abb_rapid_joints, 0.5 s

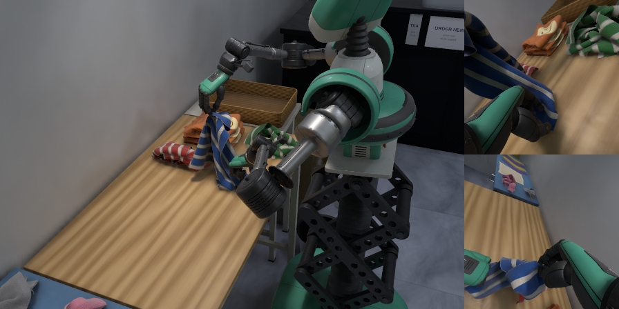R joints 73 29 -61 109 62 -78 21, 467 33 252, 0 0 -100, 64 77 0, 0, tips 13 50 120, 20 60 126, 2 54 125, -12 50 122, -28 51 109. L joints 51 56 -87 132 16 -59 61, 343 74 26, 0 -1 -100, -88 48 -1, 14, tips 15 -26 125, 15 -67 125, 6 -44 75, -10 -40 67, -21 -39 60. Torso joints 280. Base. Camera -93 1294 978, 31 -78 -55, -94 -35 -3
T_ROB_R: MoveAbsJ [72.6,28.9,-61.2,108.7,62.4,-77.6,20.9], vmax, fine, tool0;
T_ROB_R: g_MoveTo 0.0;
T_ROB_R: Set_thumb [13.4,49.8,120.1];
T_ROB_R: Set_index [20.2,59.6,126.3];
T_ROB_R: Set_middle [2.4,54.2,125.0];
T_ROB_R: Set_ring [-12.3,50.0,121.7];
T_ROB_R: Set_little [-27.9,51.4,109.4];
T_ROB_L: MoveAbsJ [50.6,56.5,-87.4,131.6,16.2,-58.8,61.1], vmax, fine, tool0;
T_ROB_L: g_MoveTo 14.1;
T_ROB_L: Set_thumb [15.2,-26.3,124.7];
T_ROB_L: Set_index [15.2,-67.2,125.3];
T_ROB_L: Set_middle [6.3,-43.6,74.5];
T_ROB_L: Set_ring [-9.7,-40.1,66.5];
T_ROB_L: Set_little [-21.3,-39.2,59.8];
Set_torso [279.7];
Set_base [0.0,0.0,0.0];

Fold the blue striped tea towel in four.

T_ROB_R: Set_thumb [19.6,72.1,107.0];
T_ROB_R: Set_index [19.5,36.9,116.6];
T_ROB_R: Set_middle [4.2,44.8,120.0];
T_ROB_R: Set_ring [-12.3,49.9,121.7];
T_ROB_R: Set_little [-27.9,51.3,109.4];
T_ROB_L: MoveAbsJ [49.5,56.0,-87.7,130.2,14.8,-57.7,61.4], vmax, fine, tool0;
T_ROB_L: Set_thumb [14.9,-26.3,124.6];
T_ROB_L: Set_index [14.6,-66.8,125.5];
T_ROB_L: Set_middle [6.9,-43.6,74.1];
T_ROB_L: Set_ring [-9.7,-40.2,65.9];
T_ROB_L: Set_little [-20.7,-39.1,59.1];
Set_base [0.1,0.0,0.0];
